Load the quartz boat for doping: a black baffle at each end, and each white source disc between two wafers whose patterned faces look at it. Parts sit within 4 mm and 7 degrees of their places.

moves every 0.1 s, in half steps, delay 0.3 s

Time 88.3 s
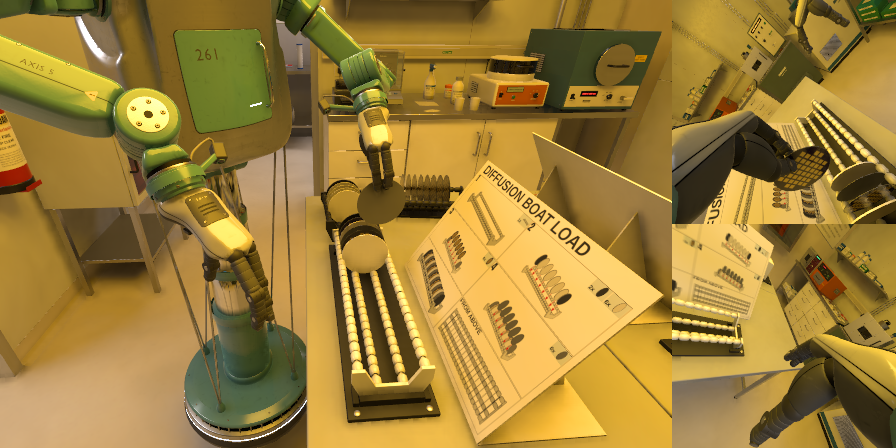C530 R469574337500600500575500434096t515488623i521606624m504606625e385493344 L518569404517598493490509599000t515459624i522448625m504448625e524535501

L501558501
L501538501
L500520500
L500508500
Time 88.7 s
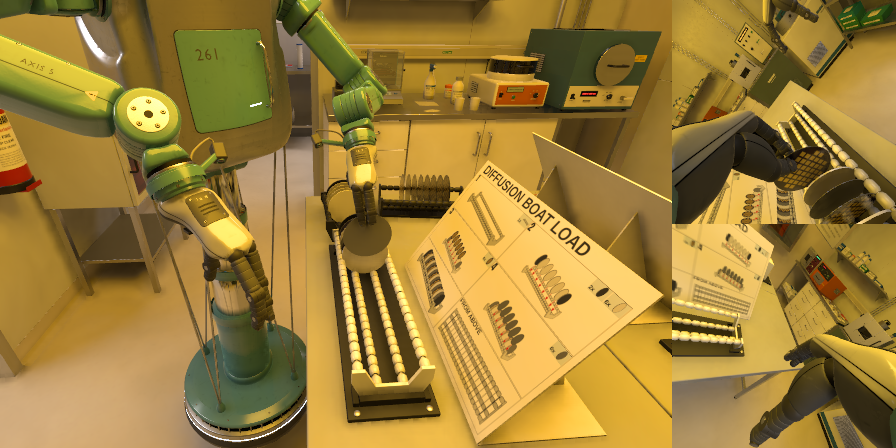C530 R469574337500600500575500434096t515488623i521606624m504606625e385493344 L516587403516598493493508599000t515459624i522448625m504448625e519541502

hold
hold
hold
L500510500
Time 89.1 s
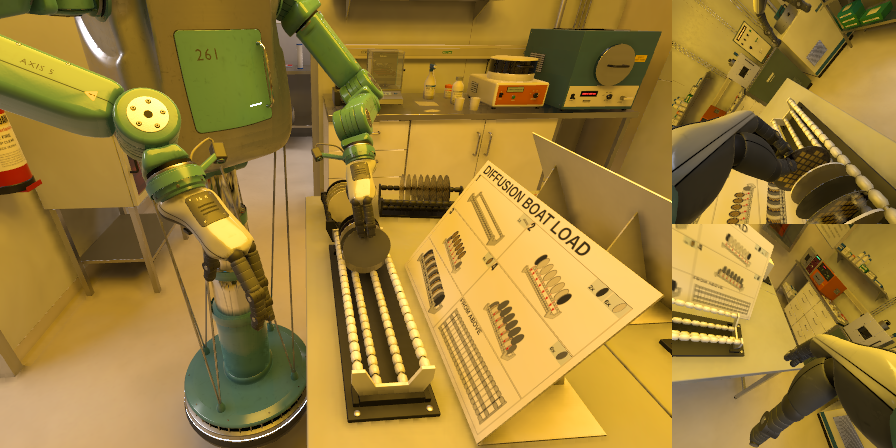C530 R469574337500600500575500434096t515488623i521606624m504606625e385493344 L516591403517598493493509599000t515459624i522448625m504448625e518541502

L500520500
L500524500
L500522500
L500518497510498501500
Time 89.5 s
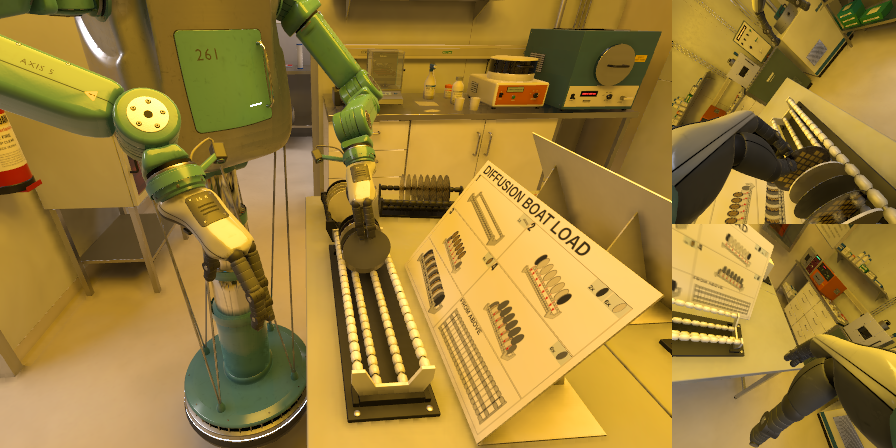C530 R469574337500600500575500434096t515488623i521606624m504606625e385493344 L516593403517598493493509599000t515459624i522448625m504448625e517542502

L501514496523496503500
L500510494530496501500
L500508494530496501500
L500502497518498501500
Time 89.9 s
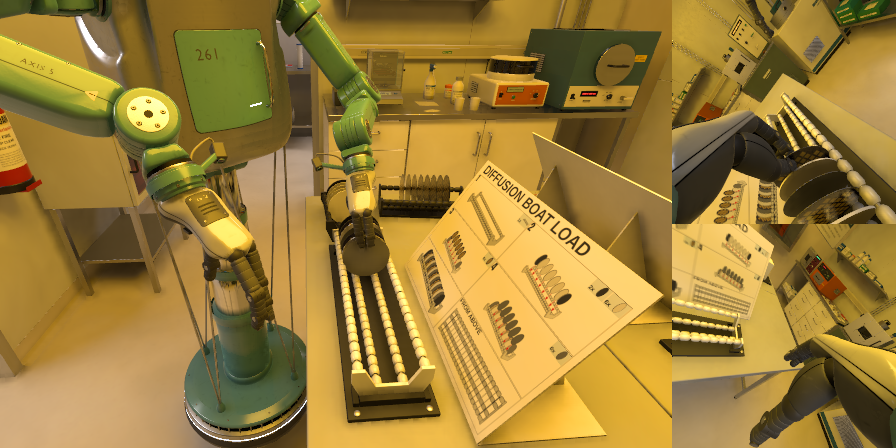C530 R469574337500600500575500434096t515488623i521606624m504606625e385493344 L516597403515599501492501600000t515459624i522448625m504448625e517542498

L500500500507498501500
hold
hold
Lt501493497i499504498m500503498
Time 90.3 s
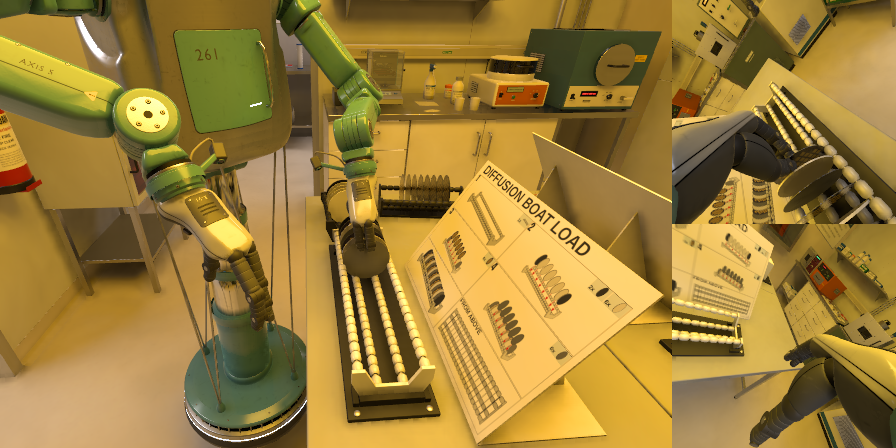C530 R469574336500600500575500434096t515488623i521606624m504606625e385493344 L516598402514598515490486599000t515460624i522448625m504448625e517540491

Lt500498499i500501499m500501499
Lt500501500i500499500m500499500
Lt500501500i500499500m500499500
Lt500502500i500498500m500498500
Lt500502500i500497500m500497500
Lt500503500m500497500
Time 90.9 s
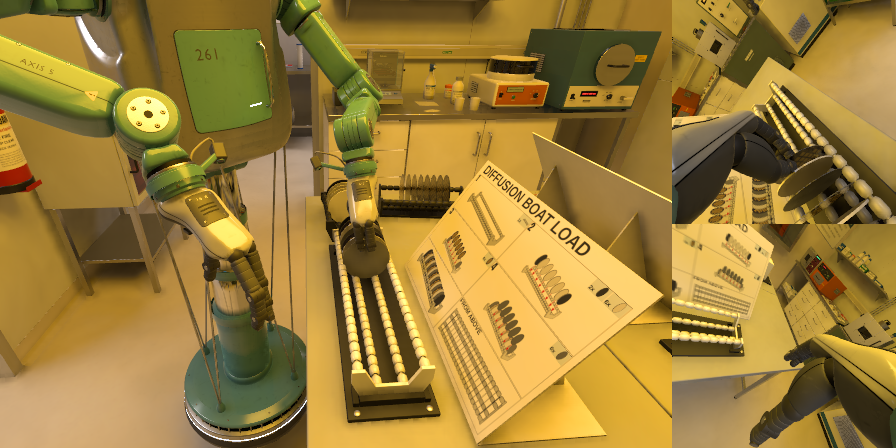C530 R469574337500600500575500434096t515488623i521606624m504606625e385493344 L516598403514598515490486599000t515461624i521447625m504447625e517540491

Lt500504500
hold
L500500500t500504501
L500500497t500504501
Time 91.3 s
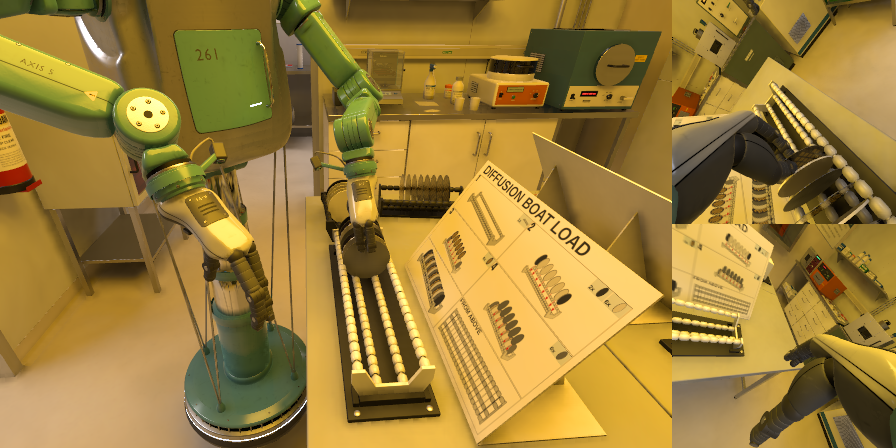C530 R469574336500600500575500434096t515488623i521606624m504606625e385493344 L516598402514598515490486599003t515462624i522444625m504444625e516540491

Lt500504501
L499498499
L499490499t500503501
L497478500
L500460500500504500500t500501500
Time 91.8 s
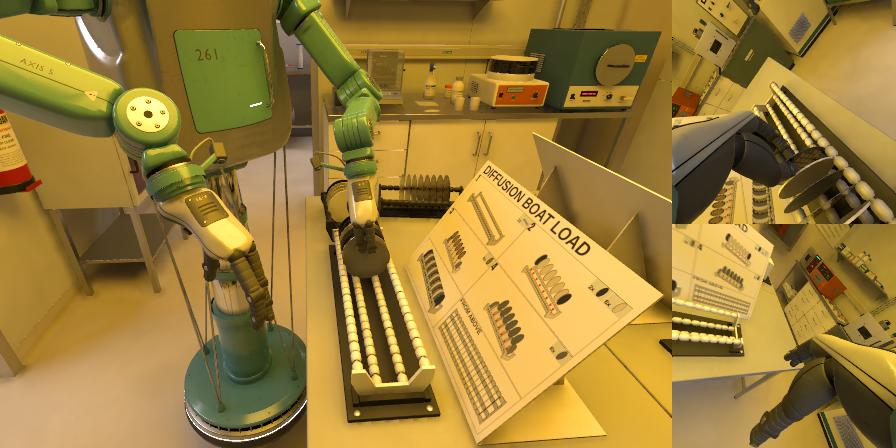C530 R469574336500600500575500434096t515488623i521606624m504606625e385493344 L516598402514598515490486598005t515464624i522444625m504443625e516540490

L510446498500508500500t500498500i500499500m500499500
L541452498500520503500
L571468502501532504500
L589484512501538504500i500499500
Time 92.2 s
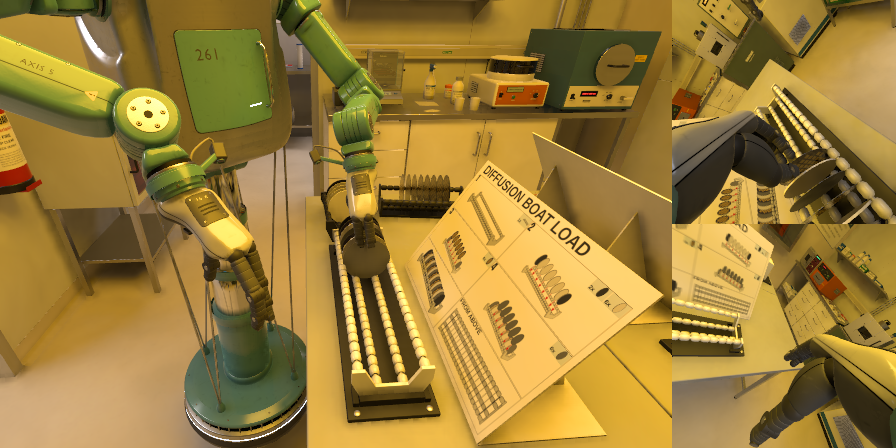C530 R469574337500600500575500434096t515488623i521606624m504606625e385493344 L516591402515598515492486599007t515466625i522444625m504443625e519538490

L591494522499538504500
L584498537499538504500
L577496550501540504500
L569496564503540503500
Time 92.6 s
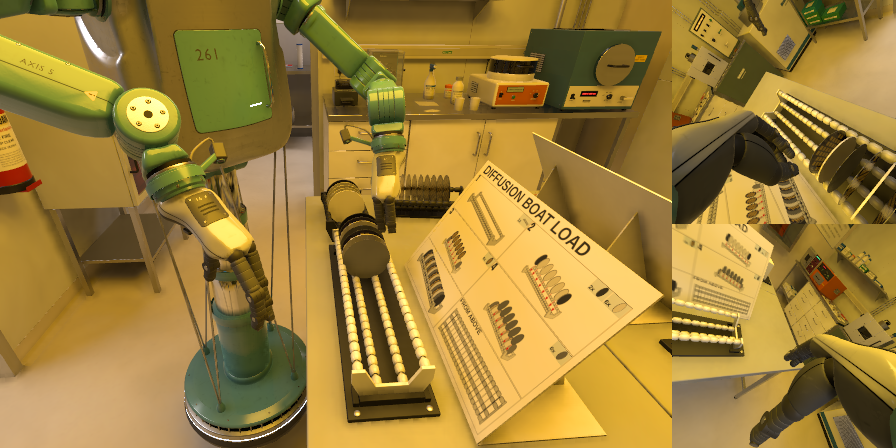C530 R469574337500600500575500434096t515488623i521606624m504606625e385493344 L531585403515598512516486598007t515464625i522443625m504443625e527529493

L557498576503540503500
L545500583501538504500
L533500589501538504500
L526498593503540503500
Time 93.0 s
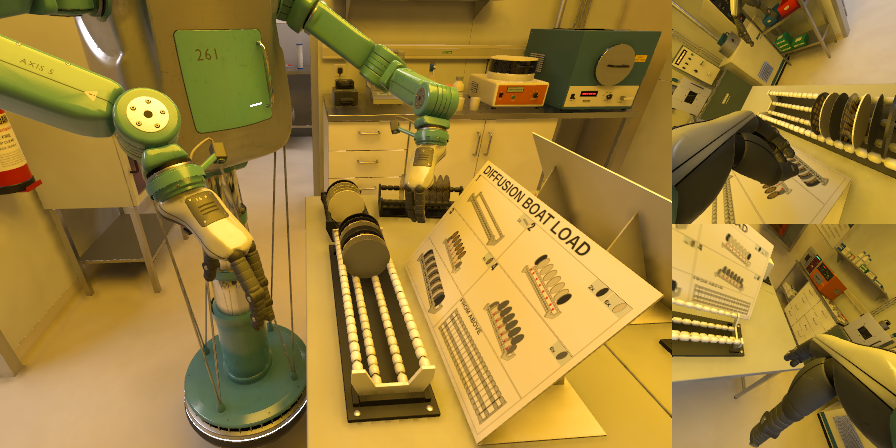C530 R469574336500600500575500434096t515488623i521606624m504606625e385493344 L547585415516598508544486589007t515464625i522442625m504443625e532525500

L519498595504540501500
L511498595504540501500e509480554
L507498596503540503500
L504498596503538503500
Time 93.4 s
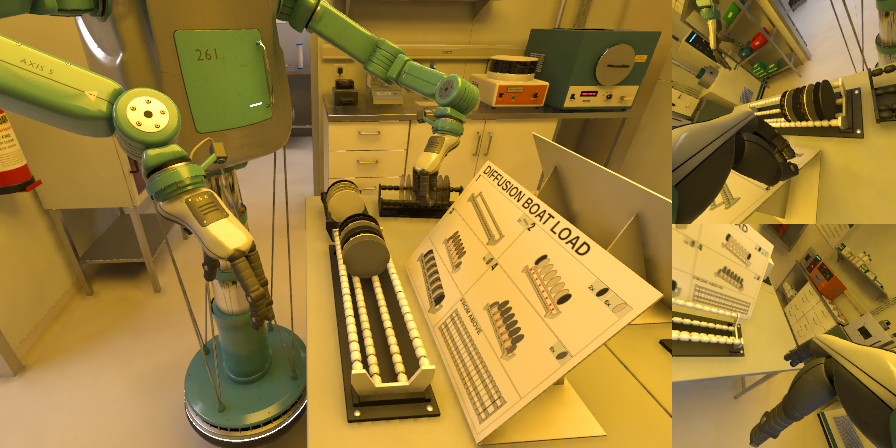C530 R469574337500600500575500434096t515488623i521606624m504606625e385493344 L554584435515599504568487572007t515464625i522442625m504443625e534522512

L498500596506538503500
L495498596506540503500
L493500596504540501500
L491500595504538501500
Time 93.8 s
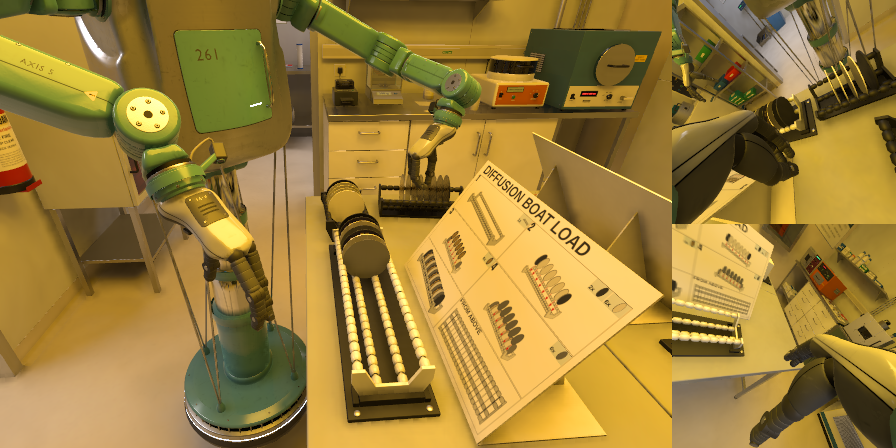C530 R469574337500600500575500434096t515488623i521606624m504606625e385493344 L555584456515599502586486549007t515464625i522442625m504443625e535518524

L488500595504538501500
L488500595504538501500
L487506591504536501500
L488526569504528501500
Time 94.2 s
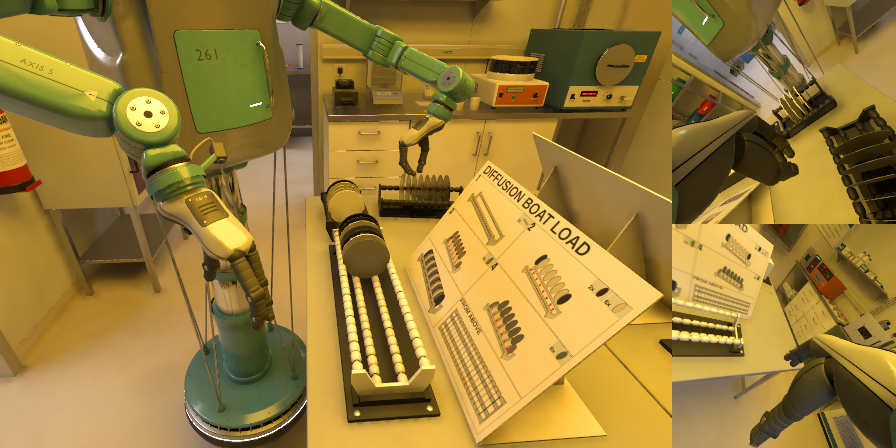C530 R469574337500600500575500434096t515488623i521606624m504606625e385493344 L553583477514599500597486521007t515464625i522442625m504443625e533514536

L493540544503518500500
L497538520503510500500
L499526507
L500514500
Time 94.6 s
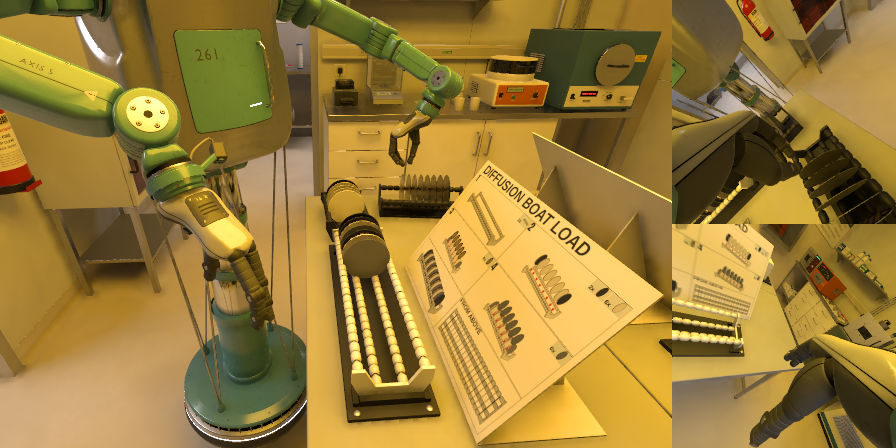C530 R469574337500600500575500434096t515488623i521606624m504606625e385493344 L550587494514599499599486498007t515464625i522442625m504443625e531511543

hold
hold
hold
L500512500
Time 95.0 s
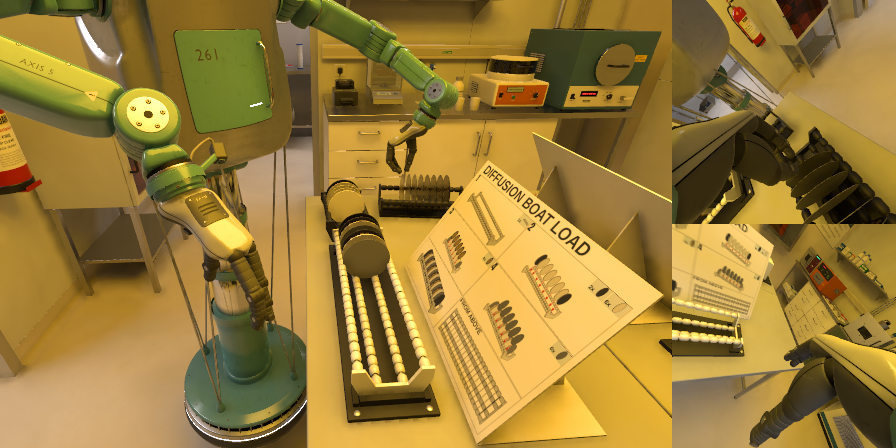C530 R469574337500600500575500434096t515488623i521606624m504606625e385493344 L550592495514599499599486495007t515464625i522442625m504443625e531513542

L500522500
L499528499
L500528500
L500522500
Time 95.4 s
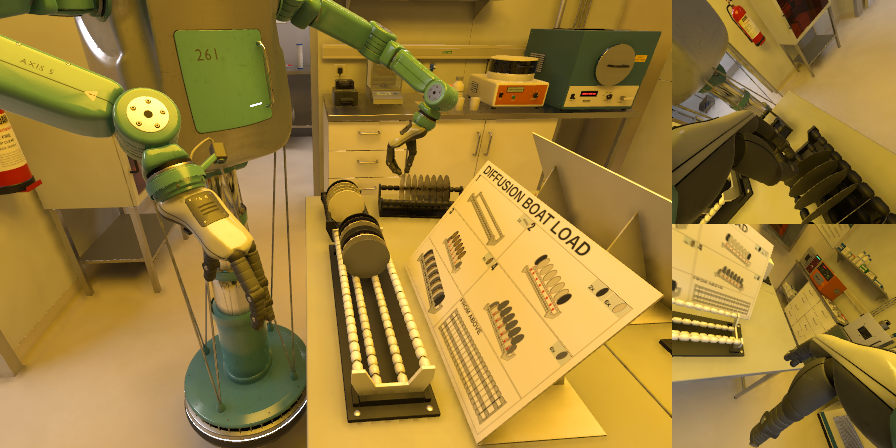C530 R469574337500600500575500434096t515488623i521606624m504606625e385493344 L550594495514599499599486495007t515464625i522442625m504443625e530514541

L500516500
hold
hold
hold
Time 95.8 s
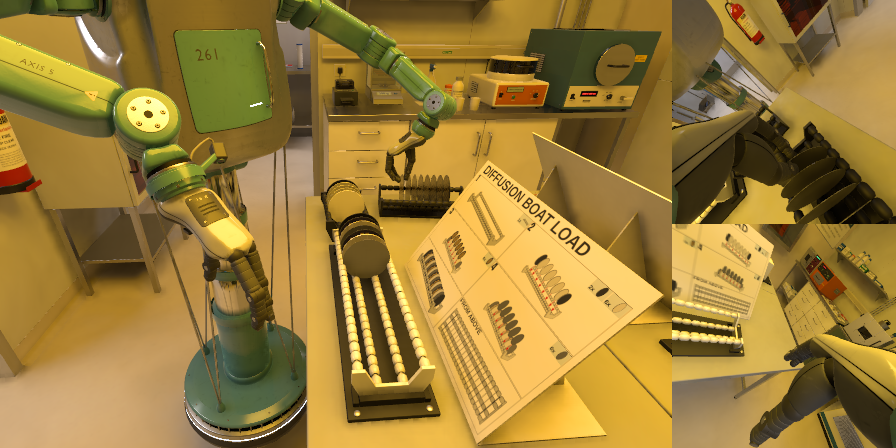C530 R469574337500600500575500434096t515488623i521606624m504606625e385493344 L550599495514599499599486495007t515464625i522442625m504443625e530517540

Lt500494499i500504500m500504500
hold
Lt500495500i500504500m500505500
Lt500501500i500504500m500504500
L501498499500498506500t500498499i499500500m500500499
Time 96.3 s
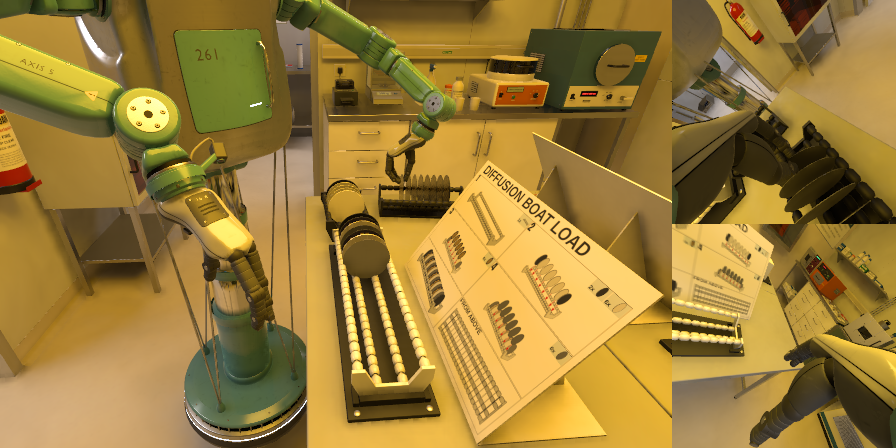C530 R469574337500600500575500434096t515488623i521606624m504606625e385493344 L550599495514599499599486495001t515461624i522445625m504445625e530517540

L506496500502498518500t501494498i499502499m500500499
L507492499502500527500t501489496i499504497m500501498
L507488499502502530500i500505498m500502499
L506478500502500524500t501492497i500506498m500503499
